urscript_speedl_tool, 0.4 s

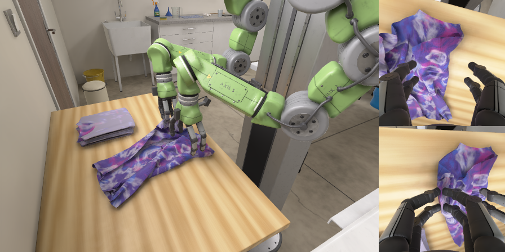R -73 444 695, 10 97 -24, 39 -26 -88, 0, tips 19 -8 144, 18 8 143, -18 8 144, -18 -8 143. L -4 435 552, -3 100 3, 61 4 -79, 102, tips 18 60 147, 18 -58 148, -18 -58 147, -18 57 147. Base. Camera 518, 1 57 82, 100 -1 0

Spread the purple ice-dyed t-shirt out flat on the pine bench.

speedl(in_tool([-0.028, 0.002, 0.000, 0.00, 0.00, 0.00]), a=5) # right
rq_move(255) # right
set_thumb([0.000, 0.000, 0.000]) # right
set_index([0.000, 0.000, 0.000]) # right
set_middle([0.000, 0.000, 0.000]) # right
set_ring([0.000, 0.000, 0.000]) # right
speedl(in_tool([-0.026, -0.004, -0.001, 0.00, 0.00, 0.00]), a=5) # left
rq_move(38) # left
set_thumb([0.000, 0.000, 0.000]) # left
set_index([0.000, 0.000, 0.000]) # left
set_middle([0.000, -0.002, 0.000]) # left
set_ring([0.000, 0.000, 0.000]) # left
set_base([-0.016, -0.003, 0.000])
